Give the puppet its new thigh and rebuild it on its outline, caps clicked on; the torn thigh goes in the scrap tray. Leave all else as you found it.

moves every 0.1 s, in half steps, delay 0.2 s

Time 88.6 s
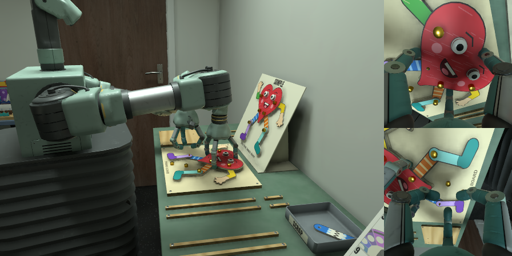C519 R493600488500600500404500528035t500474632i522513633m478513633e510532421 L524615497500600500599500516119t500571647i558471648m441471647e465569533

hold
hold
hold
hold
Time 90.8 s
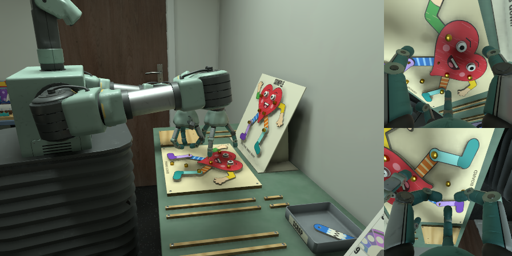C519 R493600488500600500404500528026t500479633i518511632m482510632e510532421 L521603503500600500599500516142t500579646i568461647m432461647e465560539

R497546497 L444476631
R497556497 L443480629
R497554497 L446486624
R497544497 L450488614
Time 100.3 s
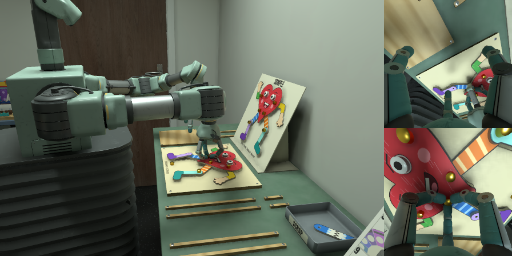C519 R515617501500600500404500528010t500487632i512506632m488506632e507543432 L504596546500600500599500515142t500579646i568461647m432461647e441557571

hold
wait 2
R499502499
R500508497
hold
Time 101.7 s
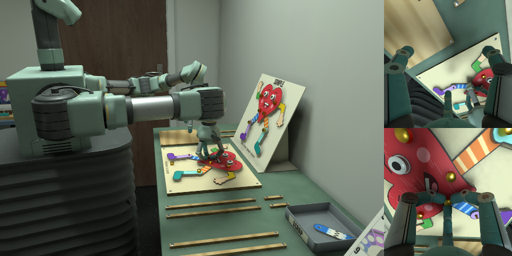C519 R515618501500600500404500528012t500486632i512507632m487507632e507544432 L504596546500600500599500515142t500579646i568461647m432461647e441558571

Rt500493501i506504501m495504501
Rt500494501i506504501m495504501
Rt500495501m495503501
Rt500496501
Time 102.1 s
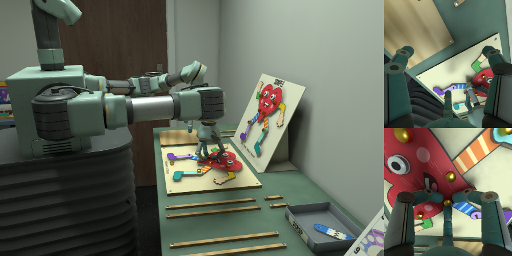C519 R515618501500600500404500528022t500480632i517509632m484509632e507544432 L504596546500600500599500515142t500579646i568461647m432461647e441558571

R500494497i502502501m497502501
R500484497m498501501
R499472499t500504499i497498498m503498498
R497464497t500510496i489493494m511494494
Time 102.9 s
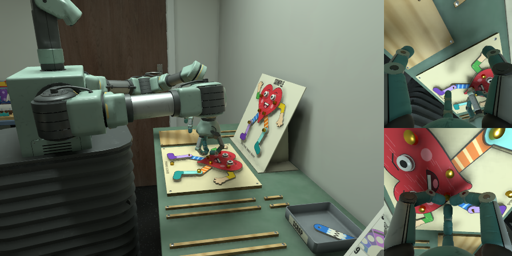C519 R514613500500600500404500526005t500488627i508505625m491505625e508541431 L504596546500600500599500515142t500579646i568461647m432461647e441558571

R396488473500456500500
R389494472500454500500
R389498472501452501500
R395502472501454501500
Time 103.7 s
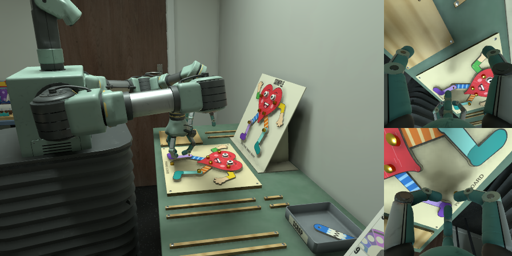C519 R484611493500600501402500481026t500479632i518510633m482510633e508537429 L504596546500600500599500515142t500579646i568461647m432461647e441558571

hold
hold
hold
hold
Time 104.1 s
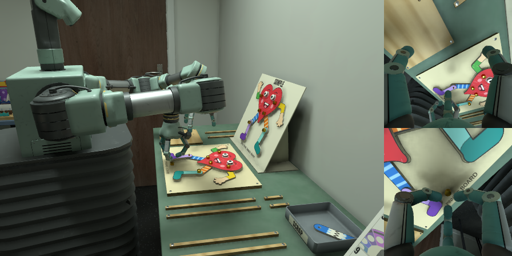C519 R479612492499600500403499474026t500479632i518510633m482510633e508538430 L504596546500600500599500515142t500579646i568461647m432461647e441558571

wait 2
R500510497501500499500
R500524497
R499532496
R497532497
R499522499
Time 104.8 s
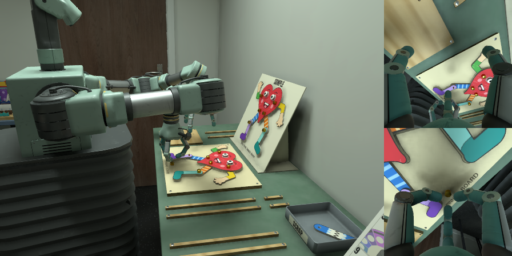C519 R479614492500600500403500474026t500479632i518510633m482510633e508539430 L504596546500600500599500515142t500579646i568461647m432461647e441558571

hold
hold
hold
hold
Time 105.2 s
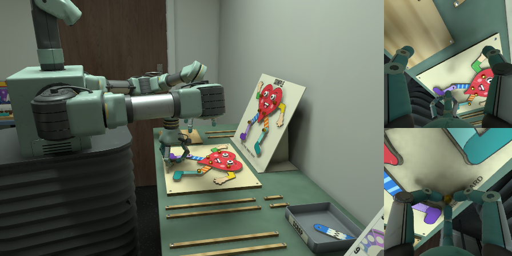C519 R479619492500600500403500474026t500479632i518510633m482510633e508542431 L504596546500600500599500515142t500579646i568461647m432461647e441558571

Rt500506500i495498500m505497500
hold
Rt500505500i495498500m505497500
Rt500504500i495497500m505497500
Rt500504500i495497500m505497500
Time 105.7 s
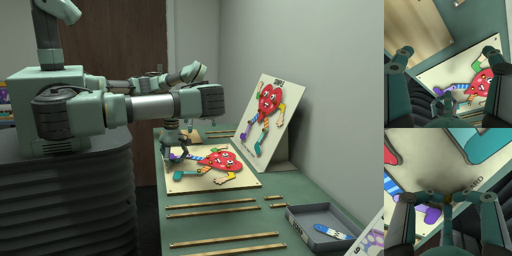C519 R479619492500600500403500474017t500484632i514508633m486508633e508542431 L504596546500600500599500515142t500579646i568461647m432461647e441558571

Rt500504500i495497499m505497499
Rt500500499i498499498m502499498
Rt500502498i495497496m505497496
R499490496t500502497
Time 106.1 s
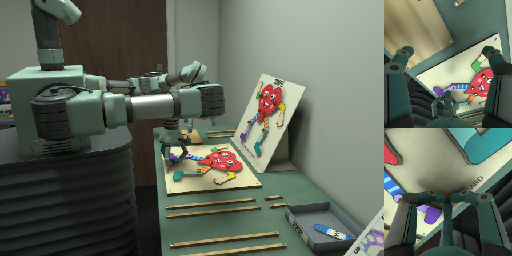C519 R479618492500600500403500474010t500487633i511507634m489506634e508542431 L504596546500600500599500515142t500579646i568461647m432461647e441558571

R499476496t500503498
R504462502i495497497m505498497
R514454512t500504497i495497496m505497496
R530456529t500505497i494496496m506497496
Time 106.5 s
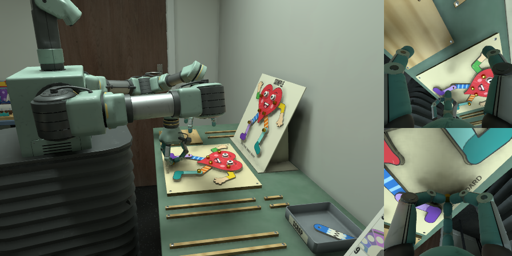C519 R479617492500600500403500474009t500486632i511506633m490505633e508541430 L504596546500600500599500515142t500579646i568461647m432461647e441558571

R549464547
R563474559
R568486565
R560496556
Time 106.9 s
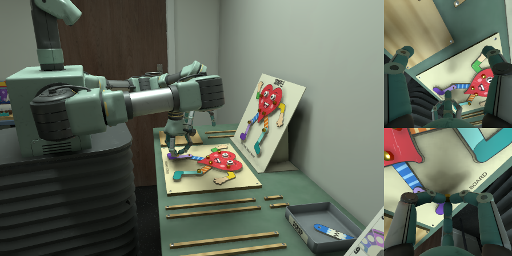C519 R485610498500600500403500475009t500486632i511506633m490506632e507537432 L504596546500600500599500515142t500579646i568461647m432461647e441558571

R546504544
R530508527
hold
hold
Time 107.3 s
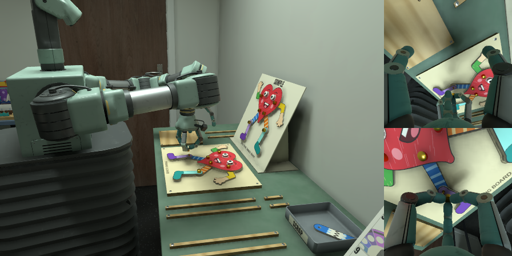C519 R495610507500600500403500474009t500486632i511506633m490506632e505536438 L504596546500600500599500515142t500579646i568461647m432461647e441558571

hold
hold
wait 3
R496506498t500509494i489492491m511493491
R494514500t500513491i484490486m515490486
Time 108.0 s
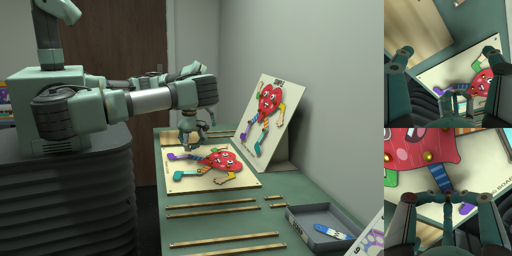C519 R496611508500600500403500474009t500486632i511506633m490506632e504537440 L504596546500600500599500515142t500579646i568461647m432461647e441558571

R494522500t500513490i484489485m516490486
R497522500i483489485m516490485
R497524497t500514489i483489484m517489484
R499526496i482488483m518489484
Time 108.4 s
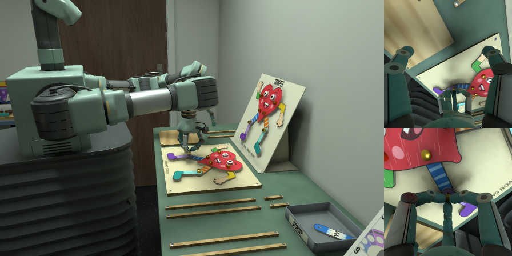C519 R496613509500600500403500474009t500486632i511506633m490505632e504538440 L504596546500600500599500515142t500579646i568461647m432461647e441558571

R499528493t500515488m518489483
R499532493
R500540492i480488481m520489481
R500544492
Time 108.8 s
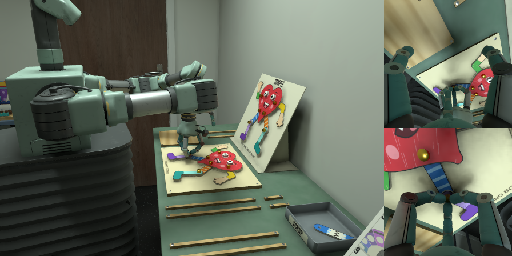C519 R496616509500600501403500474009t500486632i511506632m490505632e504541440 L503596546500600500599500515142t500579646i568461647m432461647e441557571

R499542490
R499542490
R501500499500500500500
hold
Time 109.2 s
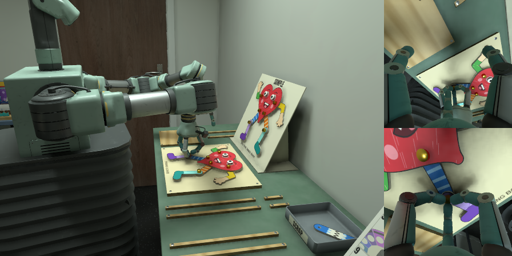C519 R496617509501600502403501474010t500486629i511507630m489506630e504542440 L503596546500600500599500515142t500579646i568461647m432461647e441558571

hold
hold
hold
hold
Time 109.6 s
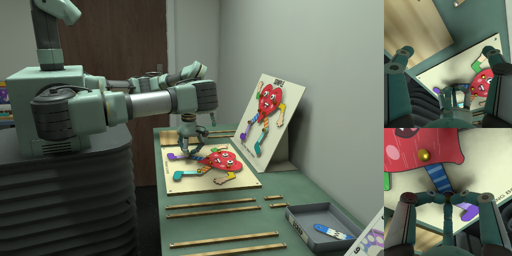C519 R496616509501600501403501474010t500487631i511507631m490506631e504541440 L504596546500600500599500515142t500579646i568461647m432461647e442558571

R500500497
R500498497
R499496496
hold
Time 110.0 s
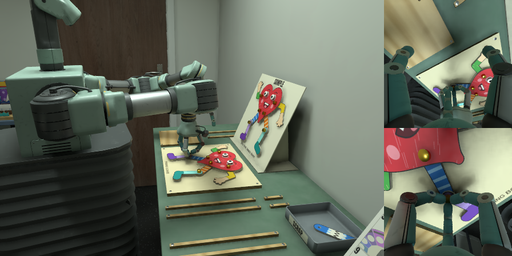C519 R496616509501600501403501474009t500487631i511507631m490506631e504541440 L504596546500600500599500515142t500579646i568461647m432461647e441558571

R497492497t500512492i484490487m516491487
R497488497t500509494i487492490m513493490
R499488499t500508495i489493492m511494492
R499490499t500506496i491494493m510495493
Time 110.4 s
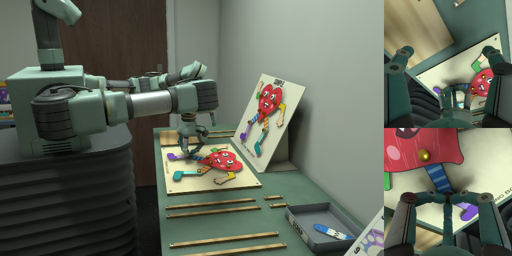C519 R496616509501600501403501474009t500486632i511507632m490506632e504541440 L504596546500600500599500515142t500579646i568461647m432461647e441558571

Ri492495494m508495494
Rt500505497i493496495m508496495
Rm507496495
Ri494496496m507497496
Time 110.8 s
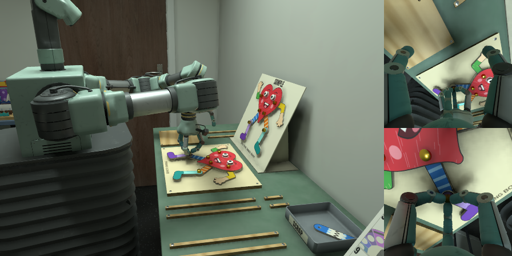C519 R496615509501600501403501474009t500486632i511506632m490505632e504540440 L504596546500600500599500515142t500579646i568461647m432461647e441557571

Rt500504497m506497496
hold
Ri494497496
hold
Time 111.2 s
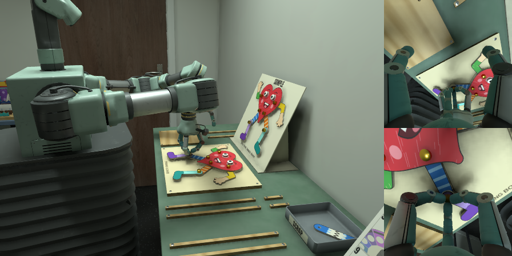C519 R496615509501600501403501474009t500486632i511506632m490506632e504540440 L504596546500600500599500515142t500579646i568461647m432461647e441557571

hold
R499502496
R499506496m505497496
R499508496t500504498
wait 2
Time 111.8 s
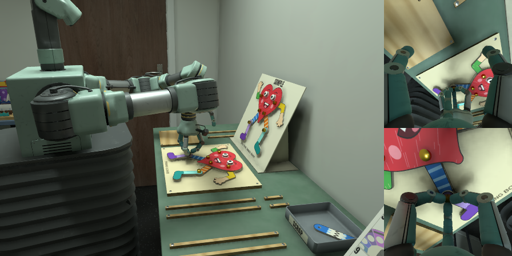C519 R496615509501600501403501474009t500486632i511506632m490506632e504540440 L504596546500600500599500515142t500579646i568461647m432461647e441558571

hold
Rt500502499i497498498m503498498
Rt500499500i500499500m501500500
Rt500498500i501501500m499501500
R499498499500498500500t500497500i503502500m497502500
Rt500496500i504503500m496503500
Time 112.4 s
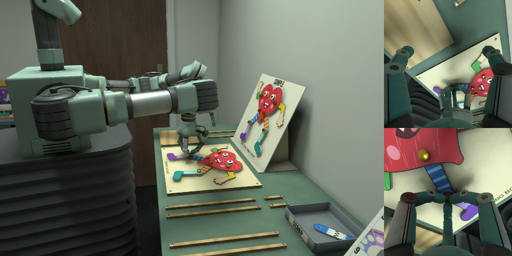C519 R496616509501600501403501474009t500486632i511506632m490505632e504541440 L504596546500600500599500515142t500579646i568461647m432461647e441558571

Rt500495500i506503500m493504500
hold
Ri504502501m496502501
hold
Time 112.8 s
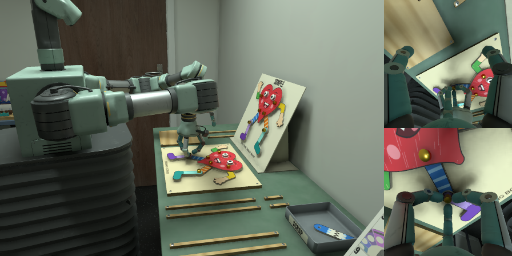C519 R496616509501600501404501473022t500480632i516510632m484509632e504541440 L504596546500600500599500515142t500579646i568461647m432461647e441558571

hold
R497482497t500499500m499501500
R499464496t500499501
R501440486i501500500m499501500
R504428472
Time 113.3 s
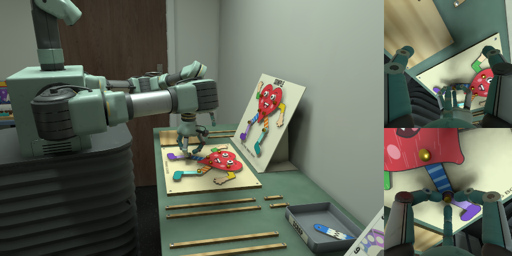C519 R496616509501600501404501473026t500479632i518511633m482510633e504540440 L504596546500600500599500515142t500579646i568461647m432461647e441558571

R511420441
R516422411
R520430386
R522442373
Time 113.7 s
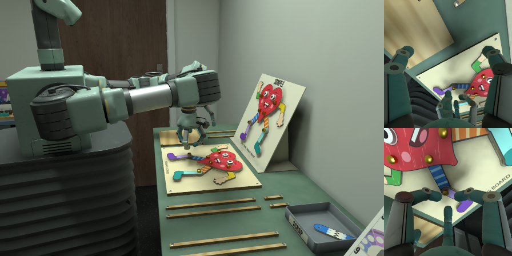C519 R496605505501600501404501473028t500478633i519511633m481511633e505533435 L504596546500600500599500515142t500579646i568461647m432461647e441558571

R523454366
R523464364
R524470361
R522476359
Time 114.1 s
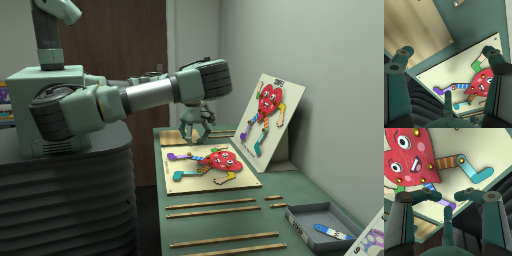C519 R501594483501600502404501474028t500478633i519511633m481511633e510524410 L504596546500600500599500515142t500579646i568461647m432461647e441558571

R525478359
R524482361
R524484361
R524488361
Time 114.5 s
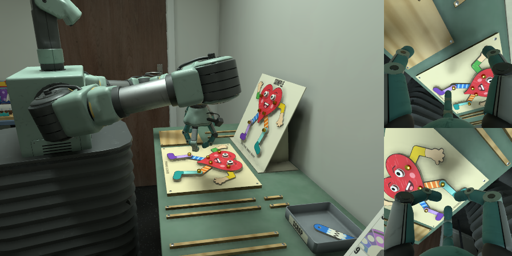C519 R505591460501600502404501474028t500478633i519511633m481511633e509522387 L504596546500600500599500515142t500579646i568461647m432461647e441558571

R523490366
R520492378
R516494400
R510496425
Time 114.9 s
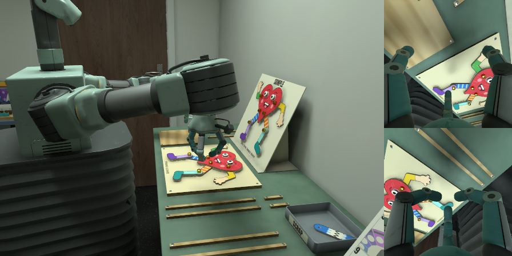C519 R509589440501600502404501474028t500478633i519511633m481511633e505522369 L504596546500600500599500515142t500579646i568461647m432461647e441558571

R506496456
hold
hold
hold
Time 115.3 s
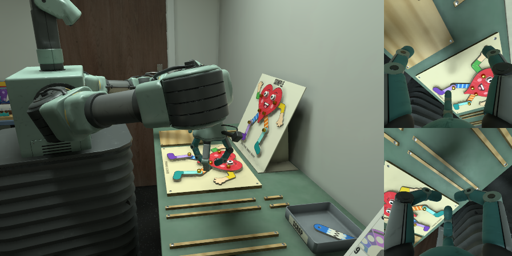C519 R511589426500600502404501474028t500478633i519511633m481511633e498523355 L504596546500600500599500515142t500579646i568461647m432461647e441558571

L497498500
R497498500
hold
hold
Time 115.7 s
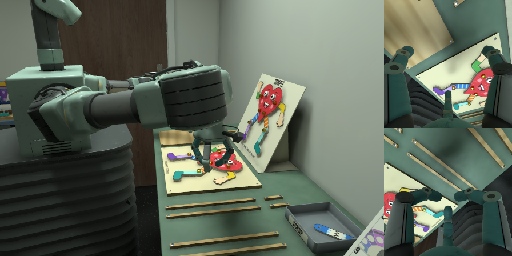C519 R511589425500600502404501474028t500478633i519511633m481511633e498523355 L504596546500600500599500515142t500579646i568461647m432461647e441558571

R496498501
hold
hold
hold
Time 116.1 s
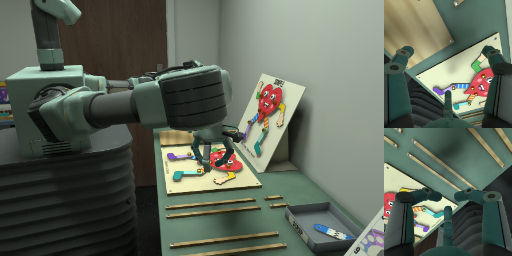C519 R511589425500600501404501474028t500478633i519511633m481511633e498523355 L504596546500600500599500515142t500579646i568461647m432461647e441558571

done
